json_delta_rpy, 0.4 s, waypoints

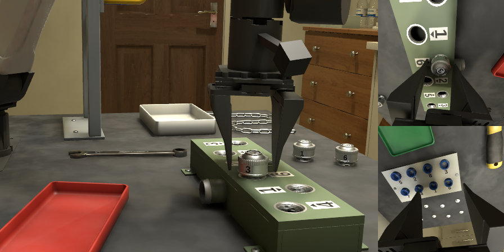R 397 -296 117, 0 1 -100, -4 100 1, 75. L 378 28 58, -1 1 -100, -98 18 1, 45. Camera 216 -499 206, 17 96 -20, 99 -17 2

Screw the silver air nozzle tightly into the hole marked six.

{"right": {"position": {"x": 0.0, "y": 0.2, "z": 0.0}}, "left": {"grip": 0.38}}
